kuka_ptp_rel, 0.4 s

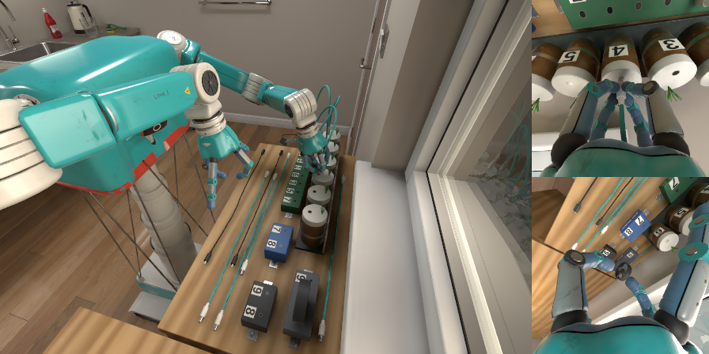R joints 101 55 -82 118 94 -80 85, 416 -140 286, 21 1 -98, 98 -2 21, 26, tips 0 -20 111, 96 0 108, 0 20 111, -96 0 109. L joints 61 22 -43 77 42 -93 -1, 587 113 151, 33 0 -94, -59 78 -21, 7, tips 0 12 122, 10 0 122, 0 -9 123, -10 0 122. Torso joints 473. Base. Camera 628 -539 672, -24 72 -66, 96 29 -4

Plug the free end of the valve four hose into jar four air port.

R: PTP_REL {A1 -0.02, A2 -0.03, A3 -0.01, A4 -0.07, A5 0.00, A6 0.00, A7 -0.05}
R: GRIP(26.5)
L: PTP_REL {A1 -0.12, A2 -0.14, A3 -0.13, A4 -0.30, A5 -0.14, A6 0.32, A7 -0.06}
L: GRIP(0.0)
